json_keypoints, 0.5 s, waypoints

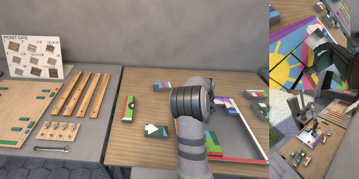R 484 -191 55, 0 22 -98, 0 -98 -22, 67, tips 13 -1 105, 17 79 105, 4 79 105. Base. Camera 21 164 670, 70 5 -71, 7 -100 0
{"arm": {"points": [483.4, -217.1, 172.6, 483.9, -148.5, 64.9, 483.6, -233.5, 46.0], "thumb": [12.6, -0.6, 104.9], "index": [17.4, 79.1, 105.4], "middle": [3.6, 79.1, 105.4]}, "base": [0.0, 0.0, 0.000]}

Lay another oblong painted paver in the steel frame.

{"arm": {"points": [494.6, -212.9, 194.4, 489.8, -146.1, 85.6, 496.3, -231.8, 68.1], "thumb": [12.6, -1.6, 103.9], "index": [17.4, 77.8, 105.3], "middle": [2.5, 78.8, 105.2]}}
